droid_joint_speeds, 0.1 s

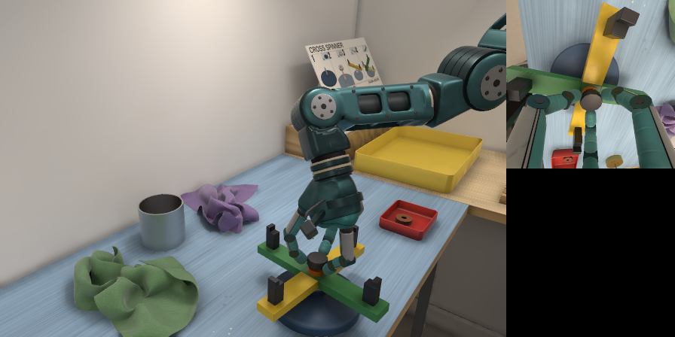R joints -47 41 48 29 -98 73, 396 389 96, 15 -6 -99, 90 -40 16, 34, tips 0 -25 151, 24 14 153, -20 12 151. Torso joints 829. Camera 166 890 487, 54 -74 -39, -81 -59 0

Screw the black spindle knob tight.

[0.00, -0.02, 0.07, 0.00, -0.04, 0.03, 0.66, 0.000, -0.075, 0.007, 0.052, 0.031, 0.002, -0.053, 0.031, 0.006, 0.000]
